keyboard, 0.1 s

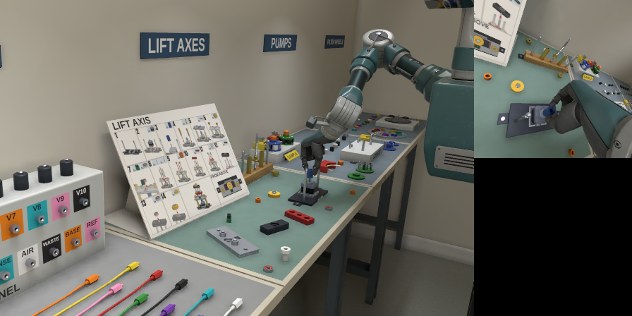R 245 416 1382, 0 100 -1, -51 1 86, 8, tips 13 30 124, 16 62 125, 7 45 63, -10 43 56, -22 41 51. Base. Camera 504, 1 27 96, 100 -5 0

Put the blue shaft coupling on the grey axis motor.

> z3 thumb 0 -2 0 index 0 2 0 middle 0 -1 1 ring 0 0 1 little 0 -1 0
